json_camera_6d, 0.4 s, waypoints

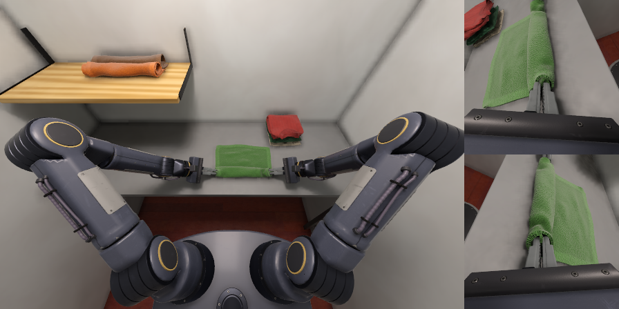R 188 83 743, -77 15 62, -11 -99 9, 3. L -91 83 743, 77 15 62, -12 99 -10, 4. Base. Head 0 52. Camera 1467, 0 -61 -79
{"right": {"position": [0.188, 0.083, 0.743], "rotation": [-0.631, -0.001, -0.776, -0.114, -0.989, 0.095], "gripper": 0.003}, "left": {"position": [-0.091, 0.083, 0.743], "rotation": [0.632, -0.001, -0.775, -0.117, 0.988, -0.097], "gripper": 0.004}, "base": [0.000, 0.000, 0.000], "head": [0.000, 0.908]}

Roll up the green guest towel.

{"right": {"position": [0.189, 0.083, 0.744], "rotation": [-0.634, -0.002, -0.773, -0.117, -0.988, 0.097], "gripper": 0.018}, "left": {"position": [-0.092, 0.082, 0.743], "rotation": [0.633, 0.000, -0.774, -0.118, 0.988, -0.096], "gripper": 0.000}, "base": [0.000, 0.000, 0.000], "head": [0.002, 0.906]}
